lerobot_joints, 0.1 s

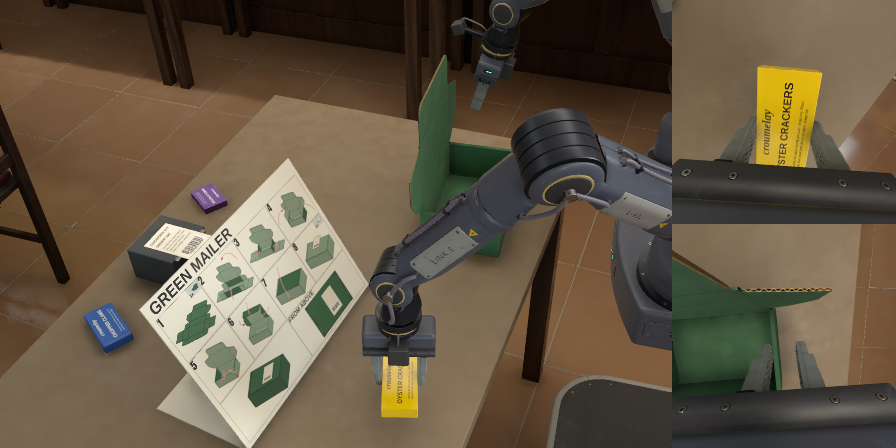R joints -22 30 -41 108 4 28 -17, 486 -295 193, 26 -2 -97, 0 -100 2, 26. L joints 25 43 2 93 -31 39 -75, 475 376 77, 1 0 -100, -97 -25 -1, 56. Torso joints 570. Base. Camera 229 1168 1093, 30 -71 -64, -94 -32 -8
{"right_j1.pos": -22.2, "right_j2.pos": 30.4, "right_j3.pos": -40.8, "right_j4.pos": 108.0, "right_j5.pos": 4.3, "right_j6.pos": 28.3, "right_j7.pos": -17.1, "right_grip.pos": 23, "left_j1.pos": 24.5, "left_j2.pos": 43.0, "left_j3.pos": 1.7, "left_j4.pos": 92.9, "left_j5.pos": -31.3, "left_j6.pos": 39.5, "left_j7.pos": -75.3, "left_grip.pos": 51, "t1.pos": 569.5, "forward.pos": 0.0, "left.pos": 0.0, "turn_left.pos": 0.0}

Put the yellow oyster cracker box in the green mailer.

{"right_j1.pos": -22.2, "right_j2.pos": 30.3, "right_j3.pos": -40.7, "right_j4.pos": 108.0, "right_j5.pos": 4.3, "right_j6.pos": 28.2, "right_j7.pos": -17.2, "right_grip.pos": 23, "left_j1.pos": 16.1, "left_j2.pos": 40.7, "left_j3.pos": -1.6, "left_j4.pos": 99.7, "left_j5.pos": -30.5, "left_j6.pos": 37.2, "left_j7.pos": -60.6, "left_grip.pos": 42, "t1.pos": 569.6, "forward.pos": 0.0, "left.pos": 0.1, "turn_left.pos": 0.0}
